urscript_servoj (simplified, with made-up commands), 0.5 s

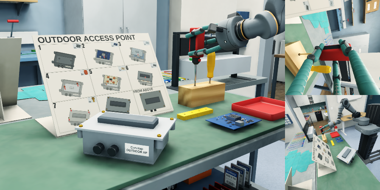R joints 78 -82 39 122 22 -67 78, 693 -122 238, 97 2 -26, 22 50 84, 60. Torso joints 798. Camera -75 696 314, 77 -59 -24, -60 -80 1
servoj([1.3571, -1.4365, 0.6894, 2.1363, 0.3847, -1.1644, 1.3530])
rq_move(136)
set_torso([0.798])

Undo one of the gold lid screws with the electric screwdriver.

servoj([1.4019, -1.4639, 0.4987, 2.2639, 0.0479, -1.1094, 1.4481])
rq_move(166)
